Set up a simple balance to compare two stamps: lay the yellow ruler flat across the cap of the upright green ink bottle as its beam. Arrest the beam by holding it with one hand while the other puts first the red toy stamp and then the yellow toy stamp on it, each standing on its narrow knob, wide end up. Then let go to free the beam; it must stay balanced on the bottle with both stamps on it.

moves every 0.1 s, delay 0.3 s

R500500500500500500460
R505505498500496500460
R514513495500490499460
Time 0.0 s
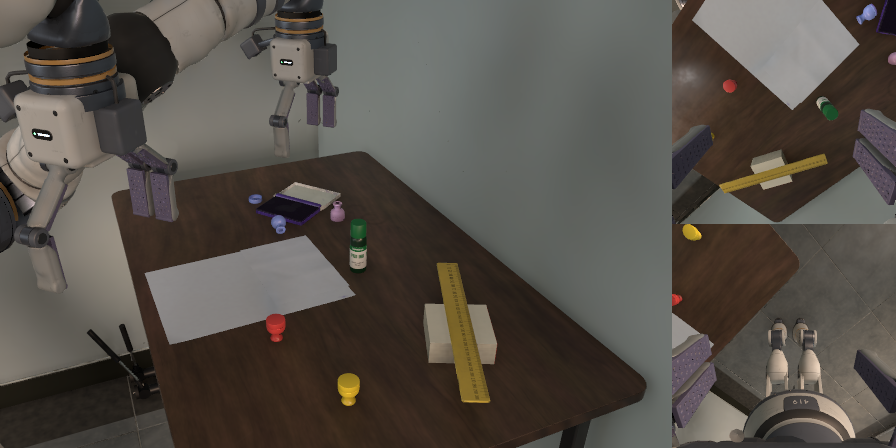C528 R451572371500600500463500407120e408535323 L488583464500600500537500593120e449541412

R520519494499486498500
R522521494499483496460
R519520496499482494477
R517519498499482492500
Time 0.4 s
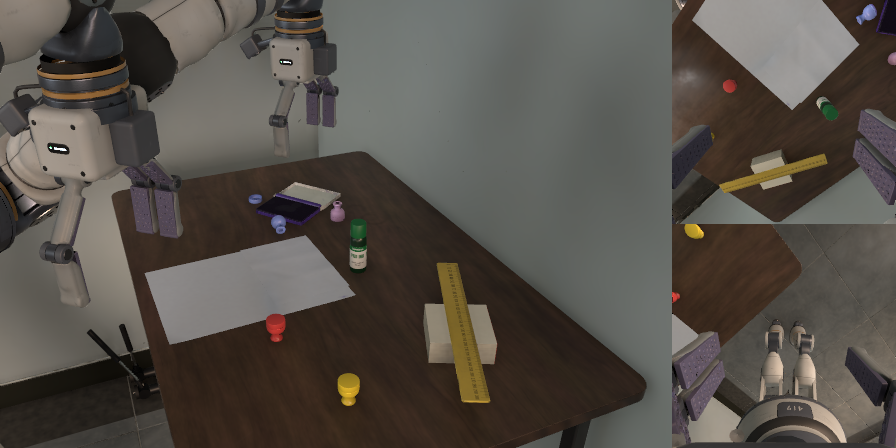C528 R453574370500600500469500405109e410537323 L488582464500600500537500593120e449541412

R514518501500483490500
R512517504500484489500 L500500500500500500460
R510516506501485489500 L506505495500503499460
R509515508501485488500 L514512486500507498460
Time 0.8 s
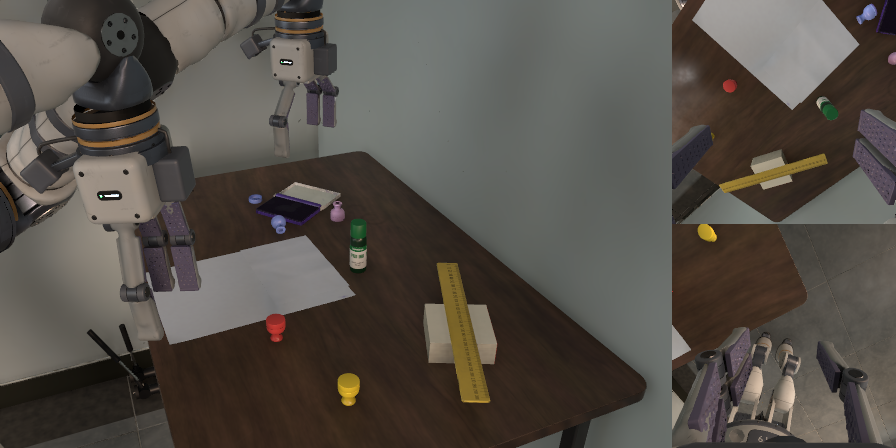C528 R462583368509600500496500400062e413542320 L488583464500600500537500593120e449541412

R507515509502486487500 L523519478500512498500
R505514509503487486500 L529523473500516496460
R504512509504487486500 L530524472499518495480e504513488
R504511510505488486500 L529524472499520495500
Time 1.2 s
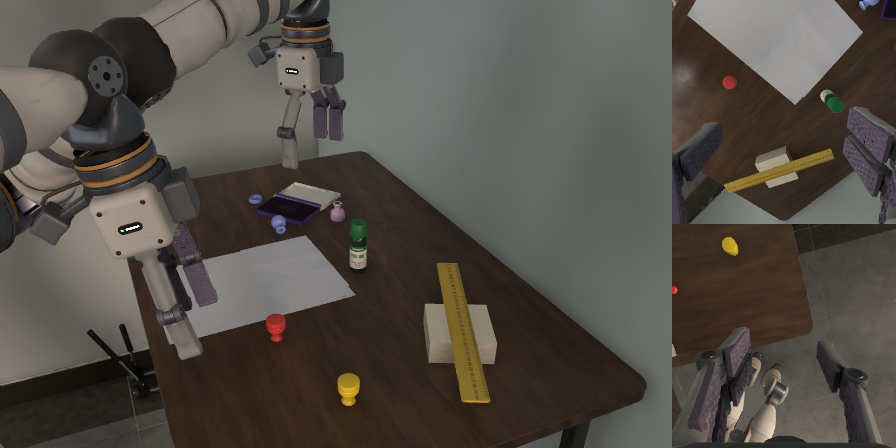C528 R467590371525597504518500402062e414545315 L492586461501600500543499590095e449542410

R504511510506489486500 L528522474499520495500
R502510510507489485500 L527521475498520495500
R501509511507490485500 L525520476498520495500
R502509511507490485500 L525520477497519495500e506510499
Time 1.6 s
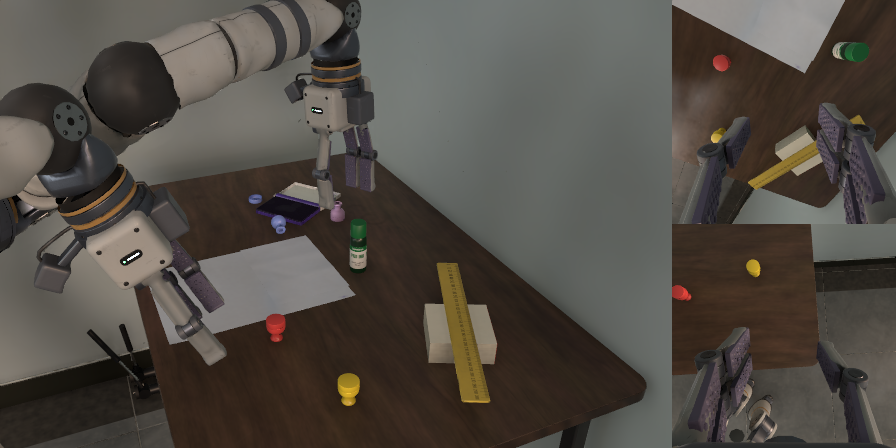C528 R468595374541590514533499406062e412547307 L502594451506600498562498578062e451546406

R502510511508491485500 L525520477497520495500
R501510510509491486500 L525520477497520495500
R501509511510491486500 L525519477497520495500
R501510512510492486500 L525519477496519496500
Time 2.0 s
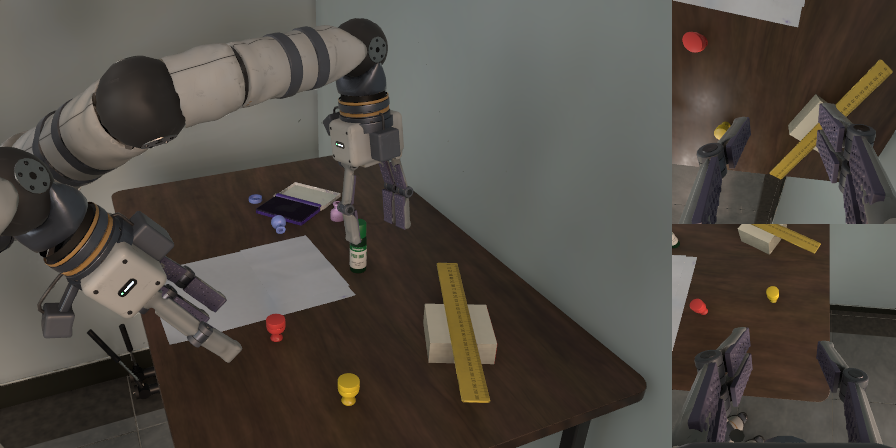C528 R469599380557576531548499412062e411552300 L514604440511599492583495555062e453550405

R501511513509493487500 L526521475496520496500
R501512514507494490500 L527521475496520496500e515518511
R500510511505496494500 L529523473496519496500
R500505506502498497500 L531525471496519497500
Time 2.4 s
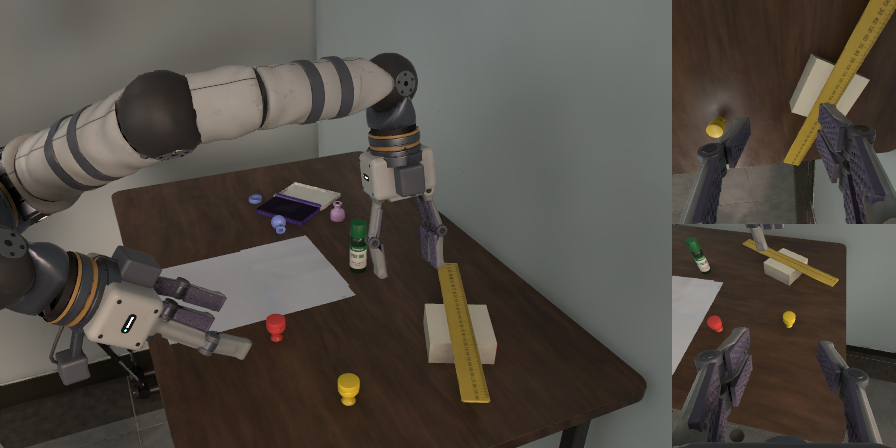C528 R470603384566558547558500418062e411560294 L524612430512598485595493530062e457554407

L530524472496516497500
L525520477497511498500
L517513485498506498500
hold
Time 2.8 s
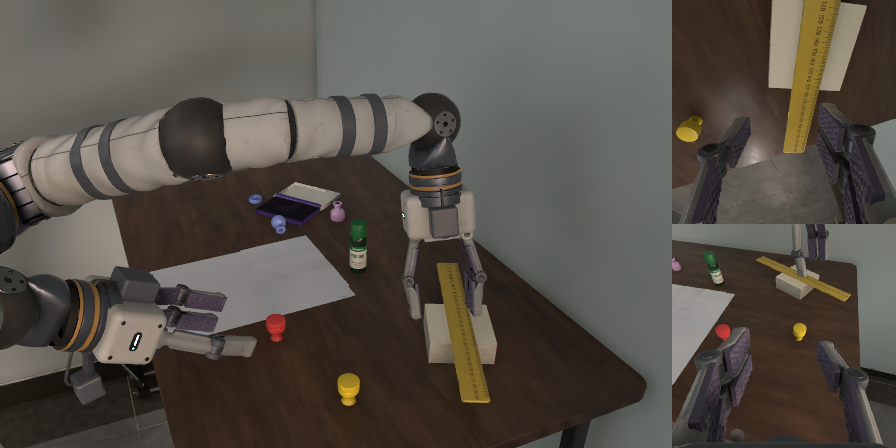C528 R470606388568550553562500421062e414569292 L536622419510597477599491504062e464563414

L503501499
hold
hold
hold
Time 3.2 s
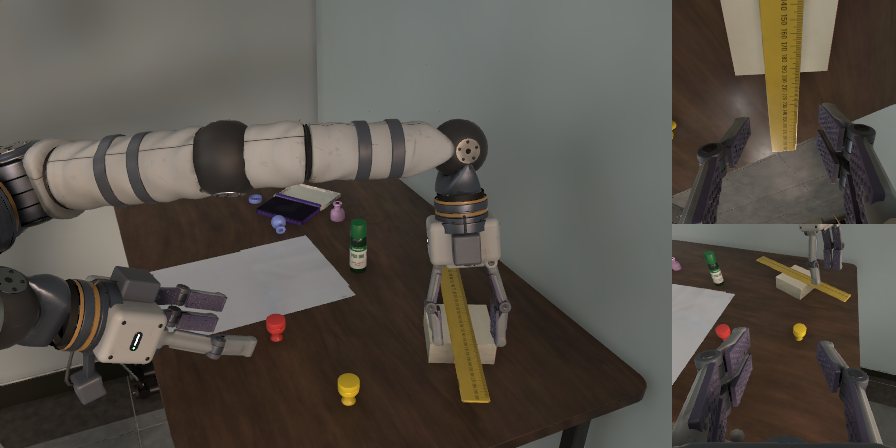C528 R470606388568550553562500421062e414569292 L542627413509596474599489496062e469572422

L501501500
L501508499
L501517498
L501523497
L501523496
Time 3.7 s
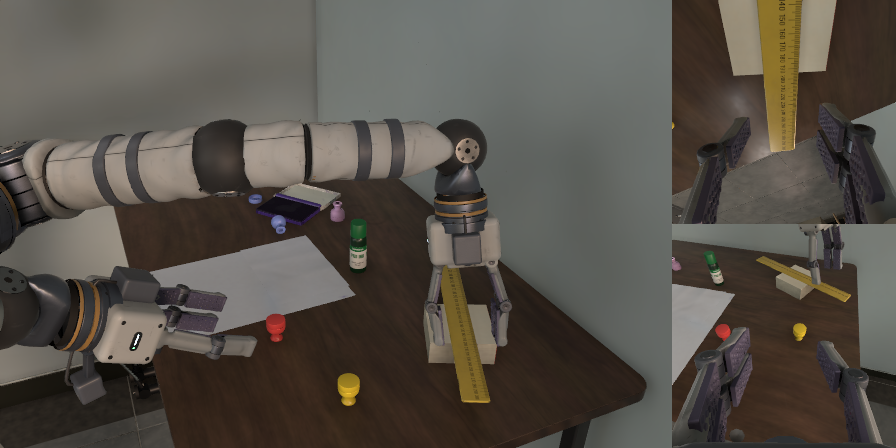C528 R470606388568550553562500421062e414569292 L542627413510596474599489496062e469572422

L501519497
L501514498
L501507499
hold
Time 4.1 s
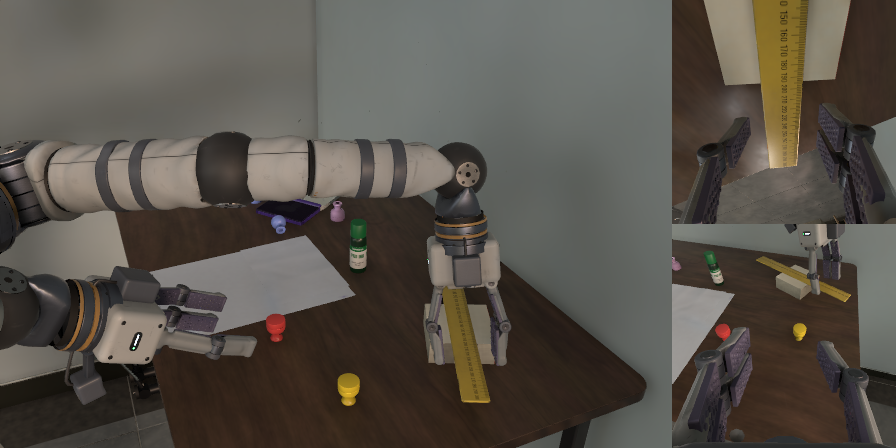C528 R470606388568550553562500421062e414569292 L542635412510596474599489496063e469576421

hold
L500500500500500500467
hold
hold
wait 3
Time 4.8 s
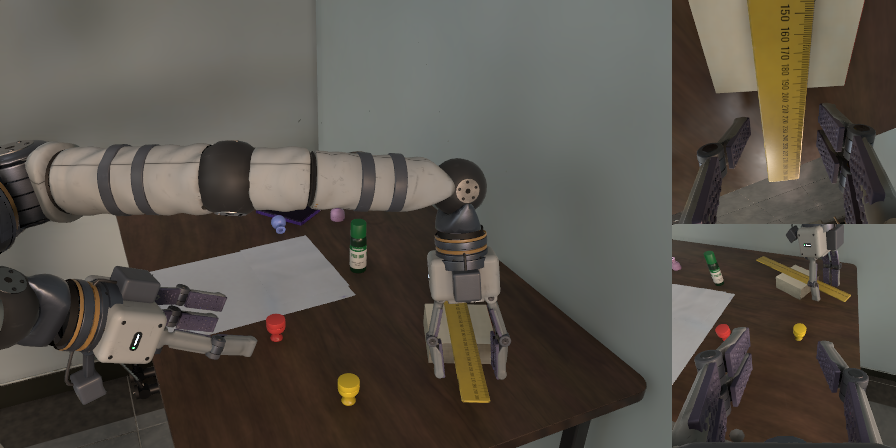C528 R470606388568550553562500421062e414569292 L543639412510596474599489496063e470578421

hold
L500500500500500500495
hold
hold
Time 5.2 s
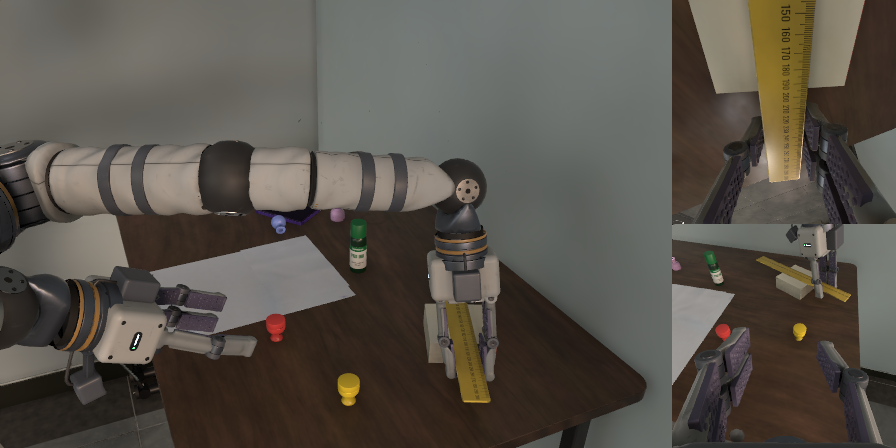C528 R470606388568550553562500421062e414569292 L543639412510596474599489496033e470578421

L498486501
L494472504500502500500
L482464511500508500500e490470486
L469465519500514500500e485466479
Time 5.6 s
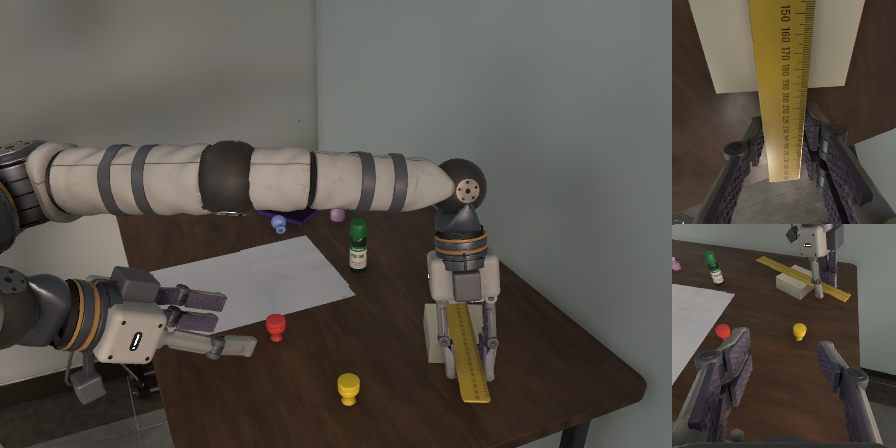C528 R470606388568550553562500421062e414569292 L543639412510596474599489496032e470578421

L460468524500517501500e482465481
L455471527501518501500
L454478530501518502500
L456477533501516502500
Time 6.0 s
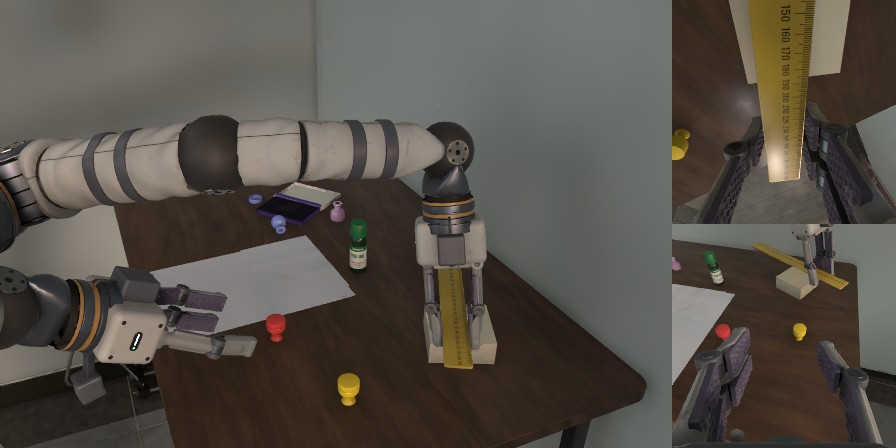C528 R470606388568550553562500421062e414569292 L536626416509596472598487487032e466567416

L458483538501514502500e488478503
L461488542501511501500e492483506
L466496546501508501500
L472502551501506501500
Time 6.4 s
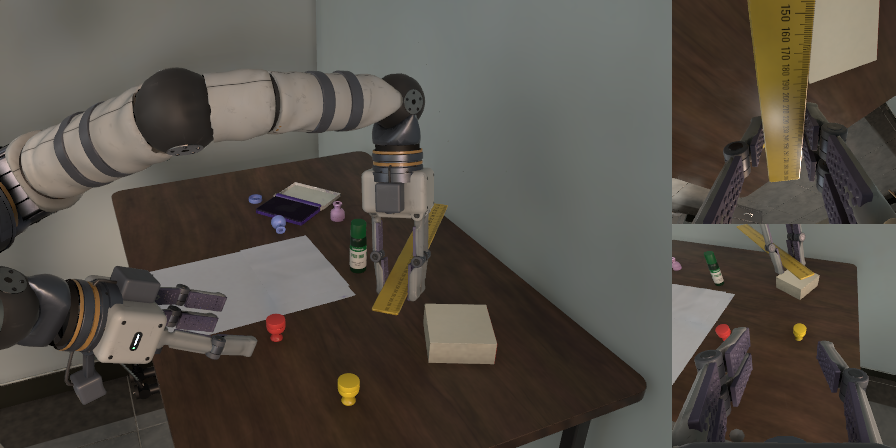C528 R470606388568550553562500421062e414569292 L518616428502596471592487464032e458553412

L477510554501504502500e504489534
L481514552501502501500e499481547
L486517540e495481545
R500500500 L491517527501501500500e495488534
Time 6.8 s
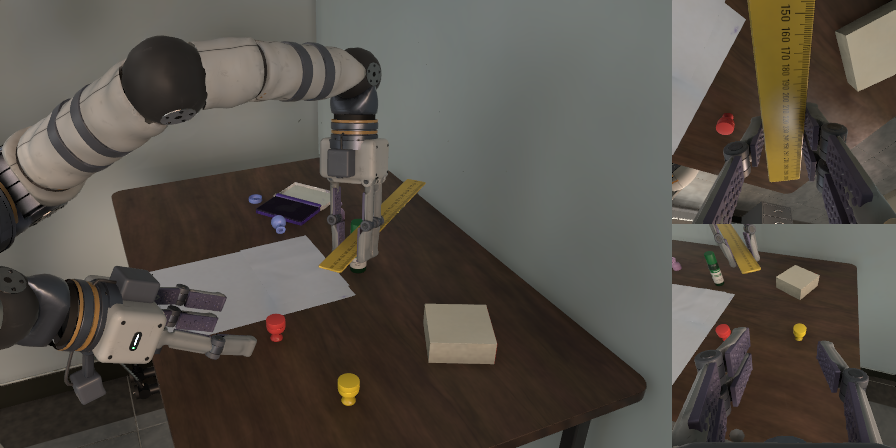C528 R470606388568550553562500421062e414569292 L505613446499596471587487453032e456547417

L496512513e498496517
hold
hold
hold
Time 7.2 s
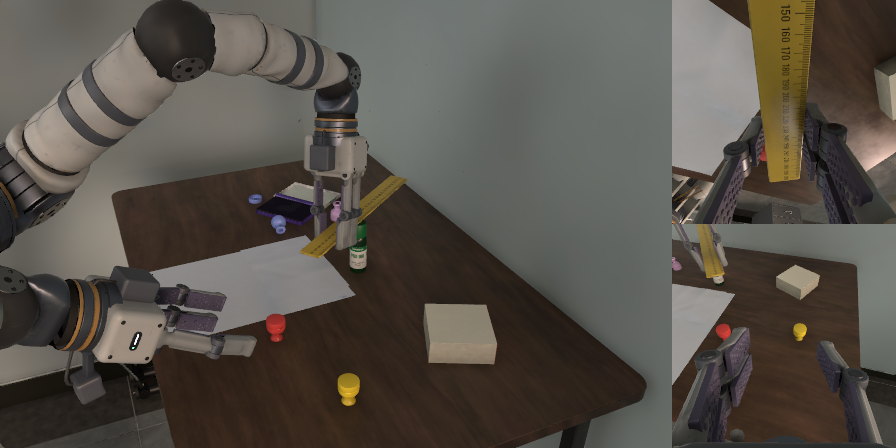C528 R470606388568550553562500421062e414569292 L498620462497596471586488451032e456541434

L500504500
L500509500
L500510500
L501507500e500500504
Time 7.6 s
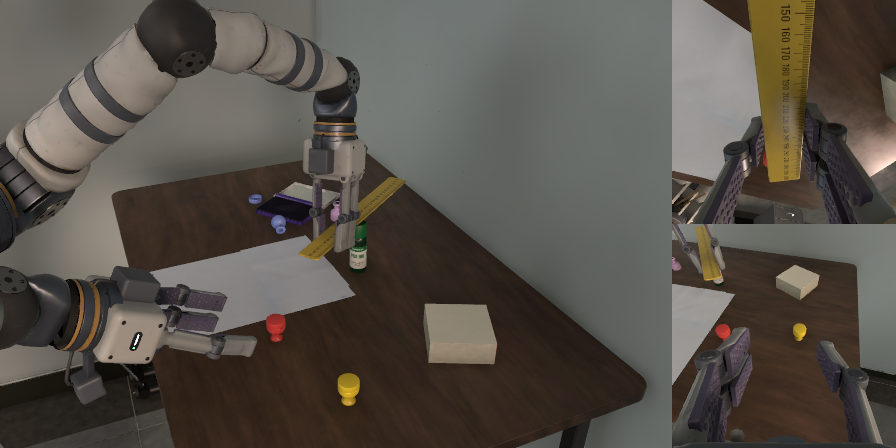C528 R470606388568550553562500421062e414569292 L498621463497596472586489451032e455540435

L500504500
L500501500
hold
hold
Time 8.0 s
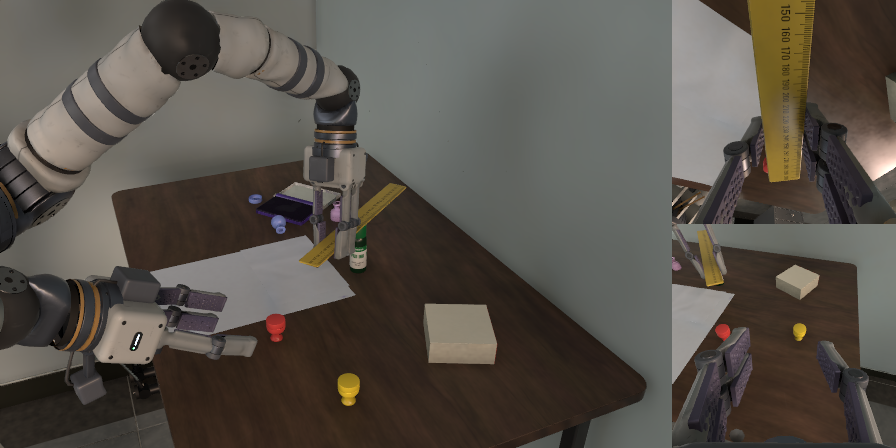C528 R470606388568550553562500421062e414569292 L498624463497596472586489451032e456541436

L500501500500500500530
hold
hold
hold
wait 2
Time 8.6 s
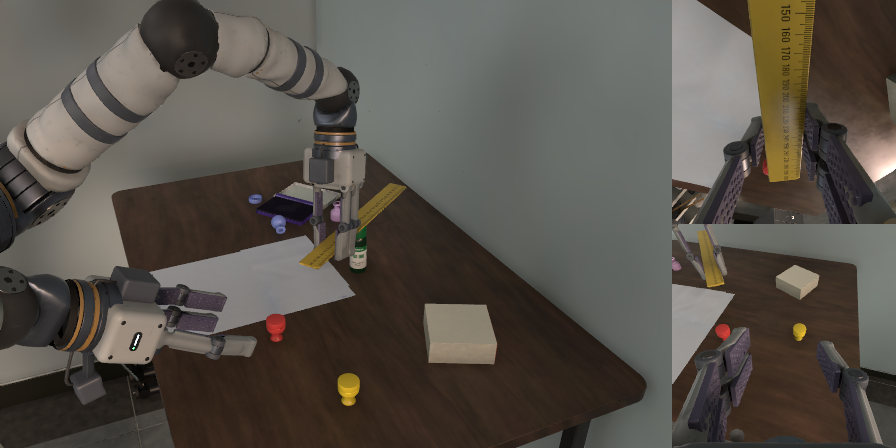C528 R470606388568550553562500421062e414569292 L498625463497596473586489451032e456541437

hold
hold
L500495500500500500490
L500483500
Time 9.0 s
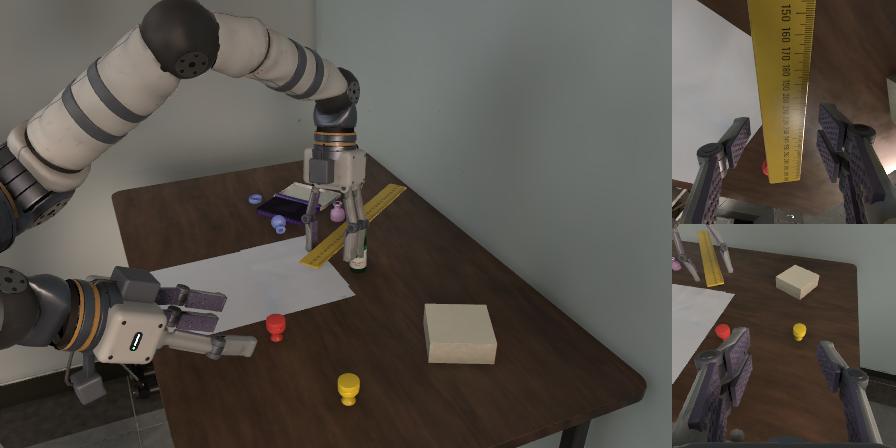C528 R470606388568550553562500421062e414569292 L498625463497596472586489451063e456541437

L496470497
L485463488501500501500
L474465478501500502500e475478472
L465474469502500503500e471480462
L461488464503500504500e470486457
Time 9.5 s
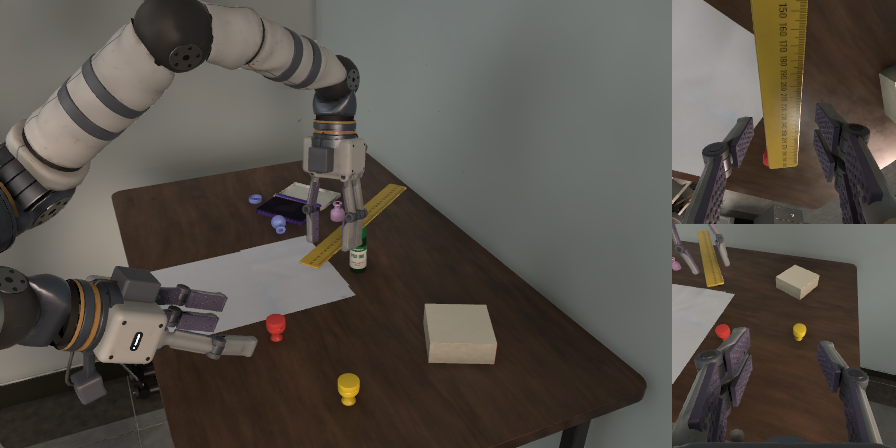C528 R470606388568550553562500421062e414569292 L498618463497596472586488451052e453538436

L464505461504500504500e473494456
L472521461505500504500e482503458
L486536468505500503500e496513466
L497545476505500502500e508518476
